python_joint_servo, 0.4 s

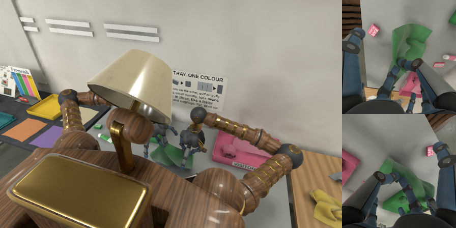R joints 40 86 -80 129 90 -92 -2, 522 -55 1061, 5 14 -99, 1 99 14, 1, tips 0 -12 179, 115 0 177, 3 9 178, -116 0 177. L joints 51 99 -87 131 98 -76 -40, 522 110 1062, 4 -18 -98, 49 86 -14, 1, tips 0 10 179, 115 0 177, -3 -11 180, -116 0 177. Torso joints 312. Base. Camera -249 -229 1908, 75 27 -60, 34 -94 -1
right.servo_j([0.706, 1.493, -1.391, 2.247, 1.569, -1.613, -0.027])
right.gripper.move(0.001)
right.move_thumb(0.000, -0.012, 0.179)
right.move_index(0.115, 0.000, 0.177)
right.move_middle(0.003, 0.009, 0.178)
right.move_ring(-0.116, 0.000, 0.177)
left.servo_j([0.896, 1.719, -1.515, 2.285, 1.704, -1.324, -0.693])
left.gripper.move(0.001)
left.move_thumb(0.000, 0.010, 0.179)
left.move_index(0.115, 0.000, 0.177)
left.move_middle(-0.003, -0.011, 0.180)
left.move_ring(-0.116, 0.000, 0.177)
torso.move(0.312)
base.move(0.000, 0.000, 0.000)

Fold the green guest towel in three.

right.servo_j([0.722, 1.453, -1.451, 2.319, 1.510, -1.596, 0.024])
right.gripper.move(0.000)
right.move_thumb(0.000, 0.004, 0.169)
right.move_index(0.116, 0.000, 0.177)
right.move_middle(0.000, -0.012, 0.164)
right.move_ring(-0.115, 0.000, 0.177)
left.servo_j([0.905, 1.696, -1.578, 2.358, 1.630, -1.289, -0.626])
left.gripper.move(0.000)
left.move_thumb(0.000, -0.006, 0.169)
left.move_middle(0.000, 0.014, 0.163)
left.move_ring(-0.115, 0.000, 0.177)
torso.move(0.313)
